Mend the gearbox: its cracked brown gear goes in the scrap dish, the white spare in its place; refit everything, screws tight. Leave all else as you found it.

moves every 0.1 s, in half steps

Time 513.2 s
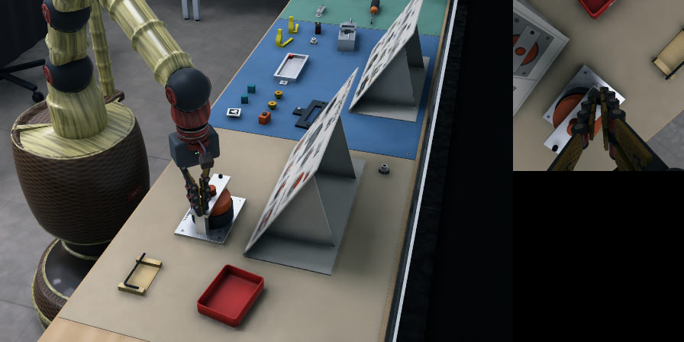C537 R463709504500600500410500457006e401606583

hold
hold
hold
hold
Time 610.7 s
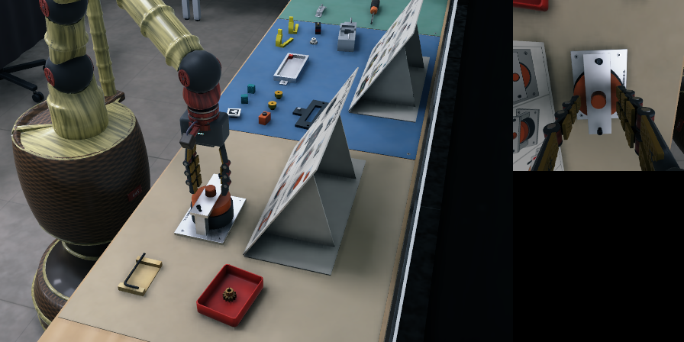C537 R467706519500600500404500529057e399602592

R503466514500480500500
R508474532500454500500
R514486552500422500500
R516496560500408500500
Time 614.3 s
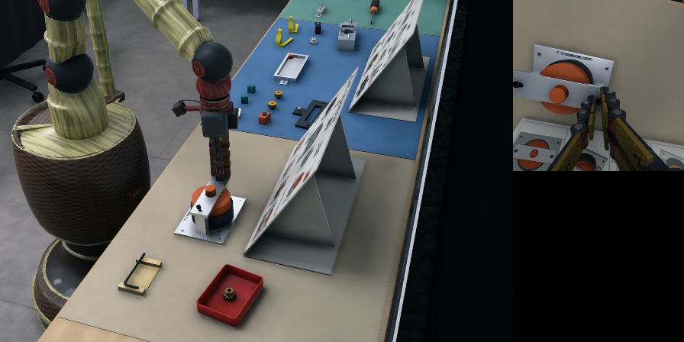C537 R472709533500600500505500600007e399600599

R497496501501626503500
R497496501499626502500
R496496502499626502500
R496496502500626500500
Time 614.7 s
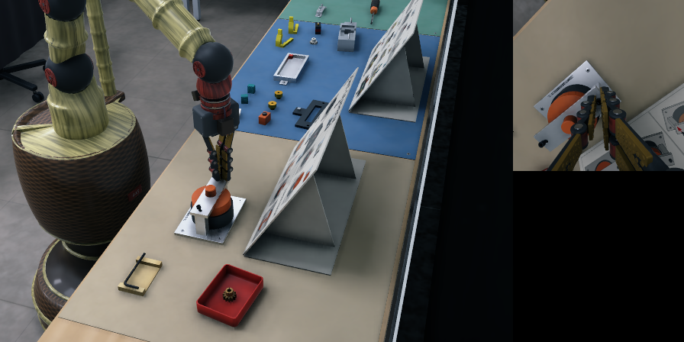C537 R472709533499600500587501549007e400600599

R497496501500626500500
R497496501500626500500
R497496501500626500500
R497496501500626500500
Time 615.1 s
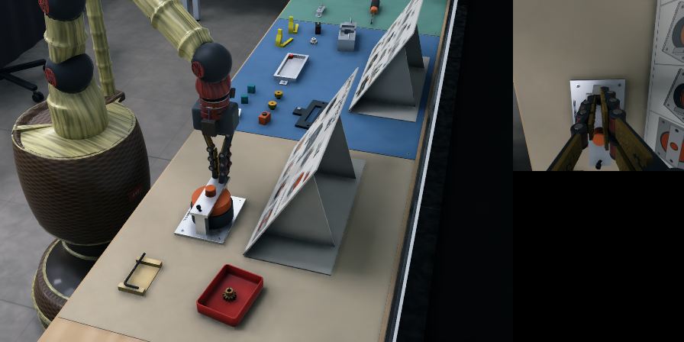C537 R472709534500600501593500462007e399600599

R497496501499626502500
R499496502499626502500
R499496502499628502500
R498496499500628500500
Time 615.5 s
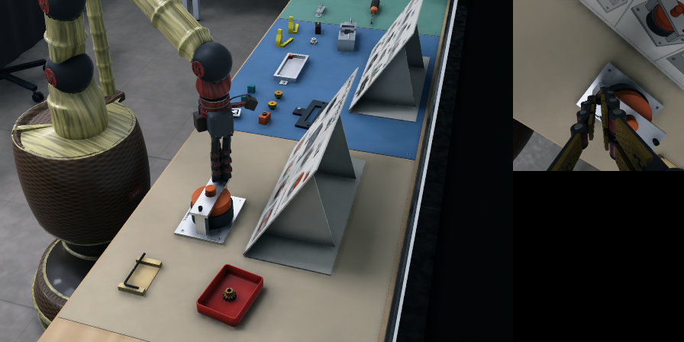C537 R472709534500600500528500404007e399600599

R498496499500626500500
R498496499500618500500
R498496499499576502500
R498496499499530502500
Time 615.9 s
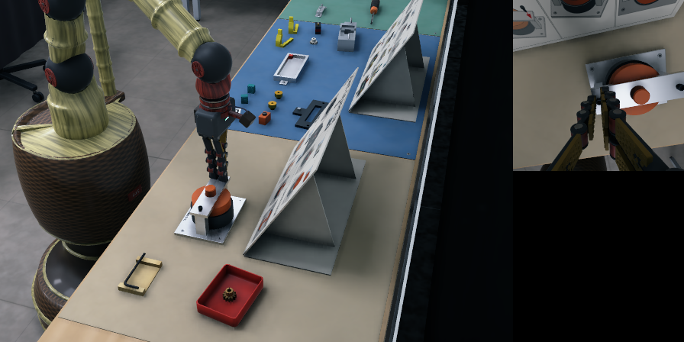C537 R472709534500600500453500412007e399600599

hold
hold
R497496501500500500507
hold
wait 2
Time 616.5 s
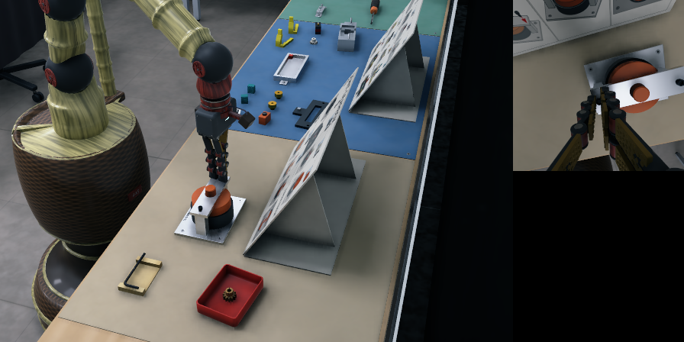C537 R472709534500600500451500413007e399600599

hold
hold
R498498499500490500500
R497496501500450500500
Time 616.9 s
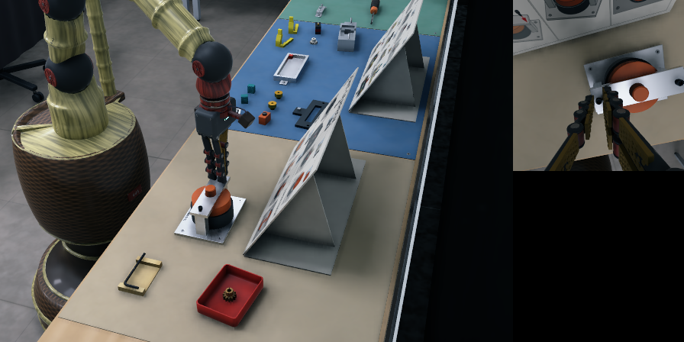C537 R472709534500600500453500412014e399600599

R497492501501404498500
R497492501501380498500
R497494501501374498500
R497498501500374500500
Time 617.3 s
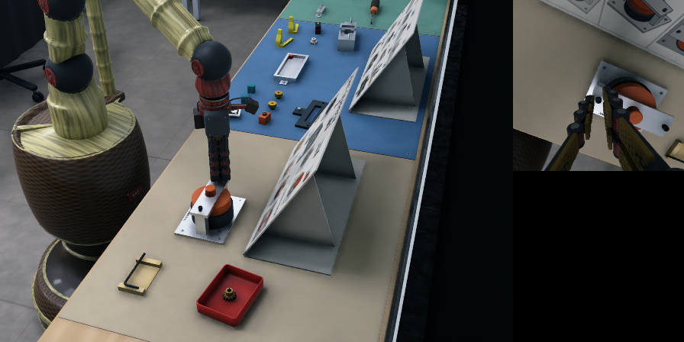C537 R472708534500600501527500404014e399600599

R497498501498374499500
R497496501501374498500
R497496501501372498500
R498498499500374500500
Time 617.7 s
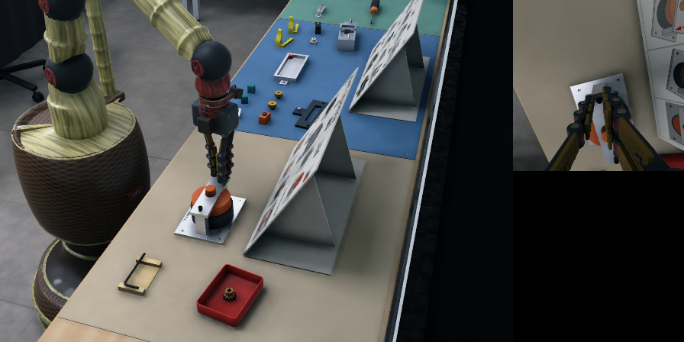C537 R472708533500600501592500461014e399600599

R497498501500374500500
R499496502500374500500
R500496500501374498500
R500496500501374498500
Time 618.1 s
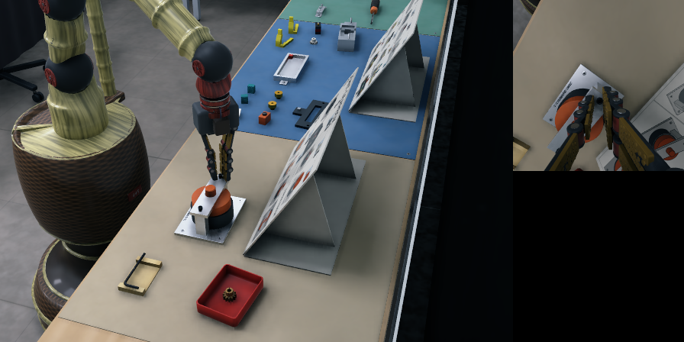C537 R472708533499600500588500547014e400600599

R498496499501374498500
R498496499498374499500
R500496500498374499500
R499498502500374500500
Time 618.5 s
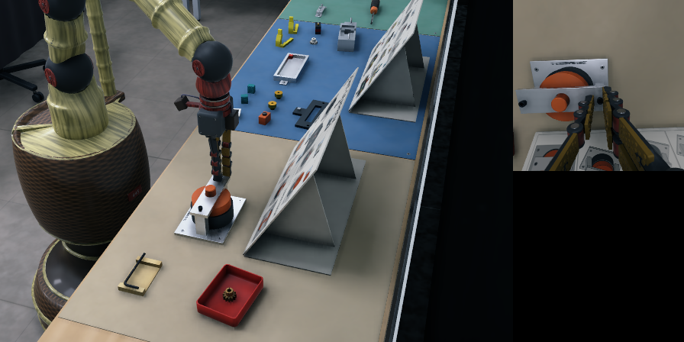C537 R472708533500600500518500598014e399600599

R499498502500374500500
R499498502501374498500
R501496503501374498500
R499496502500374500500
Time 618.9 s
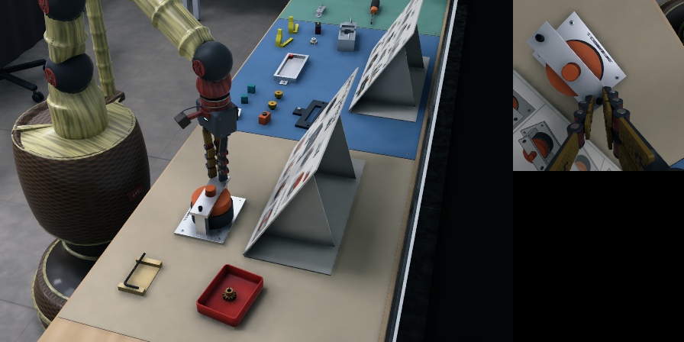C537 R472708533500600500443500582014e400600599

R499496502498372499500
R499498502499374497500
R498500503501374498500
R499500502500374500500
